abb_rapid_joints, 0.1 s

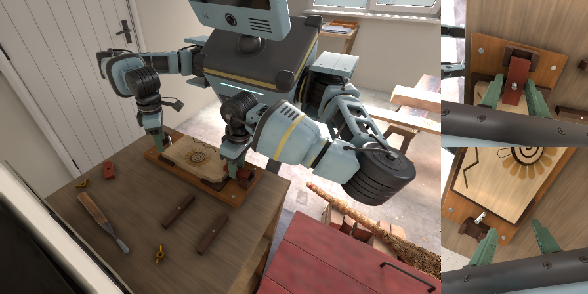R joints 129 41 -84 118 -80 95 -57, 436 -150 93, -2 3 -100, 71 71 0, 58. L joints 118 34 -78 128 93 -99 5, 376 109 60, -1 0 -100, 100 0 -1, 37. Torso joints 320. Base. Camera 776 333 532, -62 -44 -64, -57 82 -2
T_ROB_R: MoveAbsJ [128.6,41.0,-84.4,118.2,-80.1,94.9,-57.1], vmax, fine, tool0;
T_ROB_R: g_MoveTo 57.6;
T_ROB_L: MoveAbsJ [118.3,33.9,-78.3,128.3,93.2,-99.3,4.6], vmax, fine, tool0;
T_ROB_L: g_MoveTo 37.3;
Set_torso [320.2];
Set_base [0.0,0.0,0.0];

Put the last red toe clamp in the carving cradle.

T_ROB_R: MoveAbsJ [128.3,42.1,-85.1,116.2,-81.2,95.0,-52.4], vmax, fine, tool0;
T_ROB_R: g_MoveTo 53.6;
T_ROB_L: MoveAbsJ [119.6,33.7,-77.1,128.0,95.2,-100.2,4.8], vmax, fine, tool0;
